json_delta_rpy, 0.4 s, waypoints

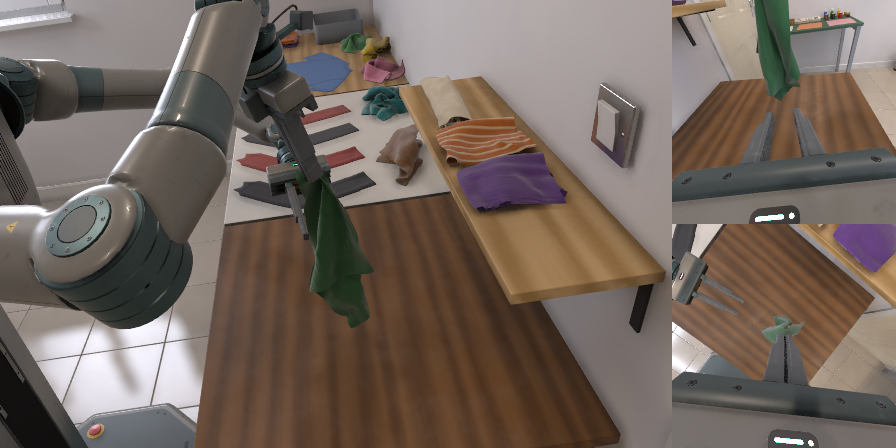R 633 -93 1143, 24 13 -96, 49 -87 0, 2. L 621 82 915, 14 -90 -41, -99 -16 0, 33. Base. Camera 643 -810 1528, 2 83 -56, 99 -10 -11

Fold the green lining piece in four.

{"right": {"position": {"x": -0.9, "y": 1.1, "z": 0.0}, "rotation": {"roll": 0.1, "pitch": -0.4, "yaw": -11.2}, "grip": 0.00}, "left": {"position": {"x": -1.3, "y": -17.8, "z": 5.8}, "rotation": {"roll": -0.4, "pitch": -0.1, "yaw": 4.4}, "grip": 0.28}, "base": {"forward": 0.1, "left": 0.0, "turn_left": 0.0}}
